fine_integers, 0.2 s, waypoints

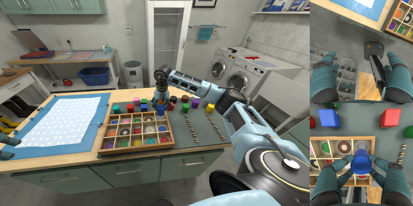R 519 -273 148, 2 -1 -100, -34 -94 0, 31, tips 19 -24 130, 19 24 130, -19 24 131, -19 -24 131. L 382 286 339, 0 0 -100, 0 -100 0, 112, tips 19 66 131, 19 -66 131, -19 -66 131, -19 66 131. Base. Head -26 41. Camera 129 -38 581, 67 -34 -66, -45 -90 0
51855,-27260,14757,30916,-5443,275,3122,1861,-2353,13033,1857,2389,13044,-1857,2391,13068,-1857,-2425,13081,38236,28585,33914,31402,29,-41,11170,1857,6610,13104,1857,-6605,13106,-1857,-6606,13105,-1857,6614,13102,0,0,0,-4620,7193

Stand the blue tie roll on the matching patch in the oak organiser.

45143,-25035,9757,30937,-5444,-50,1550,1855,-1466,12834,1857,1187,12744,-1857,991,12667,-1857,-1127,12679,38314,28607,33889,31410,26,-12,11170,1857,6610,13104,1857,-6605,13106,-1857,-6605,13105,-1857,6614,13101,-19,-46,-5,-4582,7209
